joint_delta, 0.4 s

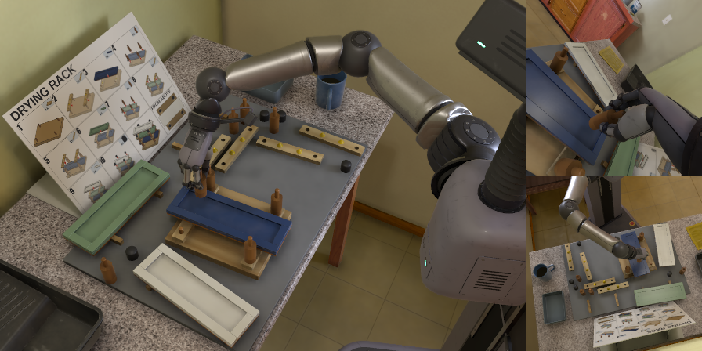R joints 104 52 67 77 -46 -58 -60, 559 -178 154, 1 1 -100, 32 95 1, 17, tips 13 23 104, 21 52 106, 5 53 104, -8 36 47. Torso joints 718. Base. Camera 345 574 1055, 7 -65 -75, -99 -12 1

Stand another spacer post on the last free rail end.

R428373515388526539473485t504523492i497486495m500491496r500499501 B500500500
